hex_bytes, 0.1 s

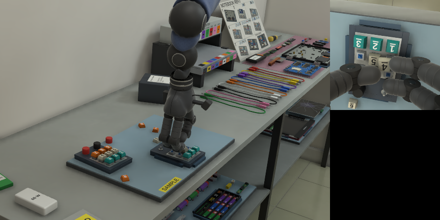R 81 592 1242, 5 99 10, -46 11 -88, 6, tips 0 -17 159, 15 14 161, -15 8 159. Base. Camera 654, 3 37 93, 100 -7 0

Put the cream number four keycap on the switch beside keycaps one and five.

7F881181A7FF808839FFF800800800800800800800800800800800800
